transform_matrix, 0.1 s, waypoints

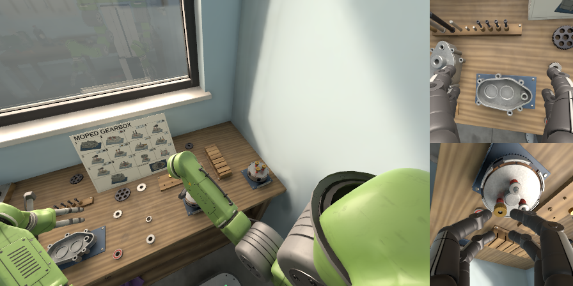R 472 -130 112, 18 -25 -95, 82 57 0, 25, tips 19 -21 147, 18 20 147, -18 18 146, -18 -18 146. L 511 394 165, 40 14 -91, 3 -99 -15, 126, tips 18 74 147, 18 -74 147, -18 -74 147, -18 74 147. Base. Camera 106 -32 767, 64 -28 -72, -41 -91 0
right matrix: -0.545 0.819 0.179 0.472 0.779 0.573 -0.254 -0.130 -0.310 0.001 -0.951 0.112; gripper: 0.025; thumb: 0.019 -0.021 0.147; index: 0.018 0.020 0.147; middle: -0.018 0.018 0.146; ring: -0.018 -0.018 0.146
left matrix: 0.918 0.026 0.397 0.511 -0.034 -0.989 0.144 0.394 0.396 -0.146 -0.907 0.165; gripper: 0.126; thumb: 0.018 0.074 0.147; index: 0.018 -0.074 0.147; middle: -0.018 -0.074 0.147; ring: -0.018 0.074 0.147
base: 0.000 0.000 0.000

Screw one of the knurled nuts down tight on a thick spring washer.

right matrix: -0.856 0.436 0.278 0.478 0.415 0.900 -0.134 -0.125 -0.309 0.000 -0.951 0.113; thumb: 0.019 -0.020 0.146; index: 0.018 0.021 0.147; middle: -0.018 0.020 0.146; ring: -0.018 -0.020 0.146
left matrix: 0.918 0.026 0.396 0.511 -0.034 -0.989 0.145 0.393 0.396 -0.147 -0.907 0.165
base: 0.000 0.000 -0.001
